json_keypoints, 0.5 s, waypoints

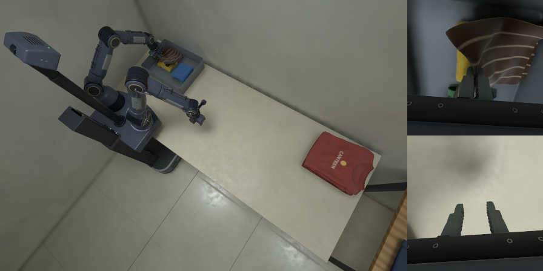R 254 -479 202, 0 0 -100, -1 -100 0, 36. L 580 135 123, 13 0 -99, 99 -1 13, 4. Base. Camera -25 -893 1341, 18 27 -94, 56 -82 -13
{"right": {"points": [254.4, -479.3, 321.8, 254.6, -451.5, 201.8, 254.0, -507.4, 201.8]}, "left": {"points": [564.5, 135.2, 241.8, 591.9, 135.0, 124.4, 568.6, 135.1, 121.3]}, "base": [0.0, 0.0, 0.000]}

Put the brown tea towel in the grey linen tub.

{"left": {"points": [536.7, 135.3, 207.4, 557.3, 135.0, 88.5, 533.5, 135.0, 86.8]}, "base": [0.0, 0.1, 0.000]}
